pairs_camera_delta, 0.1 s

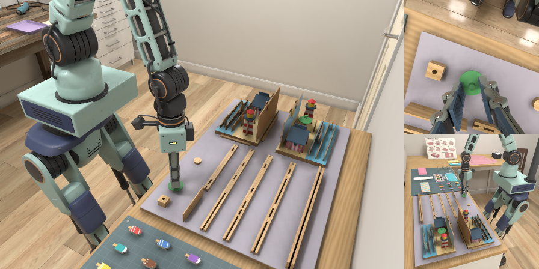R -72 112 851, 0 80 60, -12 -60 79, 24. Base. Camera 662, 1 -80 -60

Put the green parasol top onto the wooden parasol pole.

position x=+0 y=+3 z=+2 rotation rx=-0.2 ry=+0.0 rz=+0.1
